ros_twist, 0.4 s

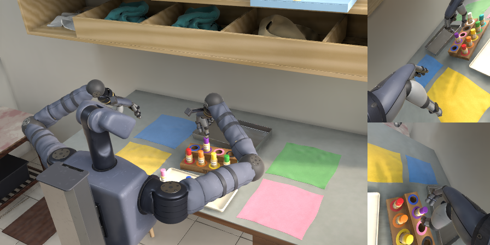R 601 -40 160, 0 0 -100, 64 77 0, 38, tips 15 20 124, 24 73 125, 6 73 125, -10 40 66, -21 39 60. L 470 260 222, 0 0 -100, -94 34 0, 96, tips 15 12 123, 21 -106 124, 4 -106 125, -13 -107 122, -28 -104 102. Base. Camera -686 -818 1128, 71 48 -52, 51 -85 -10

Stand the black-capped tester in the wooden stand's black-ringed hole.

right_twist: {linear: {x: -0.174, y: -0.082, z: -0.018}, angular: {x: 0.00, y: 0.00, z: 0.00}}
right_gripper: {position: 0.038}
right_thumb: {thumb_x: 0.000, thumb_y: 0.000, thumb_z: 0.000}
right_index: {index_x: 0.000, index_y: 0.000, index_z: 0.000}
right_middle: {middle_x: 0.000, middle_y: 0.000, middle_z: 0.000}
right_ring: {ring_x: 0.000, ring_y: 0.000, ring_z: 0.000}
right_little: {little_x: 0.000, little_y: 0.000, little_z: 0.000}
left_twist: {linear: {x: 0.000, y: 0.000, z: 0.000}, angular: {x: 0.00, y: 0.00, z: 0.00}}
left_gripper: {position: 0.096}
left_thumb: {thumb_x: 0.000, thumb_y: 0.000, thumb_z: 0.000}
left_index: {index_x: 0.000, index_y: 0.000, index_z: 0.000}
left_middle: {middle_x: 0.000, middle_y: 0.000, middle_z: 0.000}
left_ring: {ring_x: 0.000, ring_y: 0.000, ring_z: 0.000}
left_little: {little_x: 0.000, little_y: 0.000, little_z: 0.000}
cmd_vel: {linear: {x: 0.000, y: 0.000}, angular: {z: 0.000}}
